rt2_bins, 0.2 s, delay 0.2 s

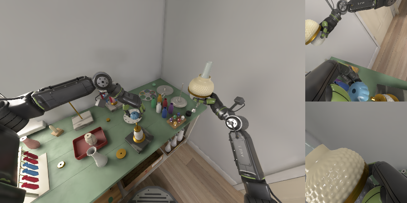R 563 -253 291, 56 82 -11, 83 -56 0, 72, tips 15 5 124, 24 91 126, 5 93 125, -10 43 56, -22 41 51. L 438 94 259, 0 0 -100, -5 100 0, 33, tips 15 -21 124, 24 -70 125, 6 -69 125, -10 -42 56, -22 -42 51. Base. Head 1 43. Camera 108 0 664, 73 1 -68, 1 -100 0

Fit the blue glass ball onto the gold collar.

0 128 128 128 128 128 128 105 128 128 128 128 128 128 128 128 128 128 128 128 128 128 128 128 127 121 128 128 128 206 128 128 128 128 128 128 128 128 128 128 128 128 128 128 128 128 128 128 128 128
